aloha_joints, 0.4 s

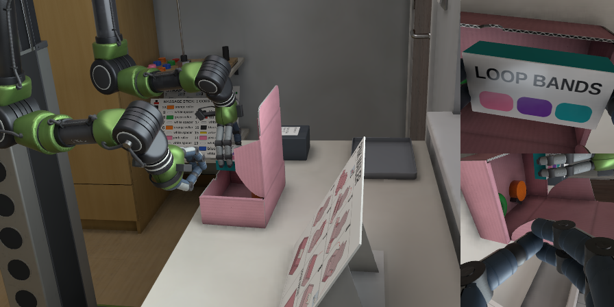R joints 17 -17 117 27 -97 -92, 387 -131 916, 23 89 -40, 3 40 91, 0, tips 0 -4 144, 12 4 147, -12 5 146. L joints -22 -9 109 -36 -105 -79, 401 147 837, 6 -10 -99, 8 99 -9, 104, tips 0 61 146, 12 -60 147, -12 -61 147. Torso joints 679. Base. Camera 734 -1224 1390, -22 90 -36, 97 21 -8
[-0.389, -0.152, 1.894, -0.620, -1.831, -1.374, 0.83, 0.000, 0.061, 0.146, 0.012, -0.060, 0.147, -0.012, -0.061, 0.147, 0.302, -0.299, 2.035, 0.469, -1.693, -1.600, 0.00, 0.000, -0.004, 0.144, 0.012, 0.004, 0.147, -0.012, 0.005, 0.146, 0.679, 0.000, 0.000, 0.000]

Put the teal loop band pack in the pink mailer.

[-0.444, -0.118, 1.835, -0.599, -1.843, -1.301, 0.71, 0.000, 0.049, 0.147, 0.012, -0.047, 0.149, -0.012, -0.055, 0.148, 0.303, -0.300, 2.035, 0.469, -1.693, -1.601, 0.00, 0.000, -0.002, 0.144, 0.012, 0.001, 0.145, -0.012, 0.004, 0.146, 0.679, 0.000, 0.000, 0.000]
